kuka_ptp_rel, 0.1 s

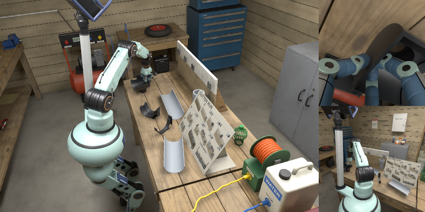R joints -54 54 68 2 45 -137, 337 571 84, -3 21 -98, -99 -16 0, 0, tips 0 -11 145, 4 3 145, -5 3 144. Torso joints 261. Base. Camera 54 -1153 1068, 17 80 -58, 96 -26 -6

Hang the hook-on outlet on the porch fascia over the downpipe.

PTP_REL {A1 0.18, A2 -1.62, A3 0.73, A4 -0.18, A5 0.76, A6 0.95}
GRIP(46.8)
